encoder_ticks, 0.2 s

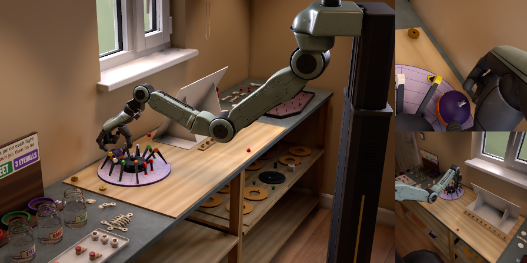R joints 17 40 71 11 -77 -16, 795 -153 75, -2 1 -100, 100 2 -2, 36, tips 20 18 137, 20 94 138, 8 53 89, -13 49 79. Torso joints 548. Base. Camera 281 1857 979, 9 -92 -37, -100 -10 1
2237,2507,2857,2174,1167,1860,36,20,18,137,20,94,138,8,53,89,-13,49,79,548,0,0,2048

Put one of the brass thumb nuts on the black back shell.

2237,2517,2873,2174,1140,1865,36,20,19,137,20,93,138,8,53,89,-13,48,79,548,0,0,2048
